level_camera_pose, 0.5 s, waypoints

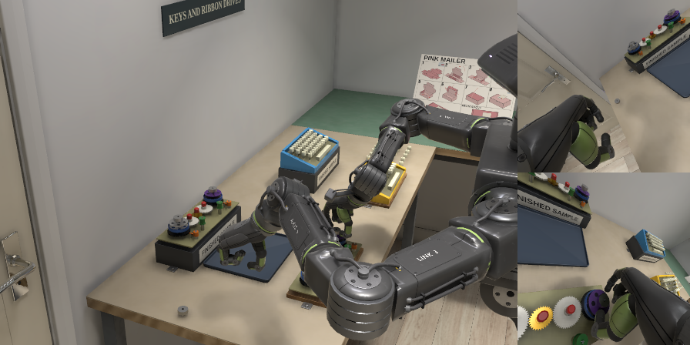R 212 799 1375, 1 100 0, -45 1 89, 22, tips 17 21 107, 18 72 108, 7 44 66, -10 42 58, -22 41 52. L -33 687 1032, 1 100 0, 92 0 -39, 11, tips 17 -28 106, 18 -66 108, 6 -43 74, -10 -40 66, -21 -39 59. Base. Camera 1687, 0 41 91, 100 0 0
R553700594501600500455501589022t500500500i500500500m500500500r500500500l500500500 L492672508501600500592500461011t500500500i500500500m500500500r500500500l500500500 B500500500

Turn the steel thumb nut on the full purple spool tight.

R553700594501600500405501532021t500499500i499501499m500500508r500499506l501497506 L492672508501600500592500461012t500501500l501500500
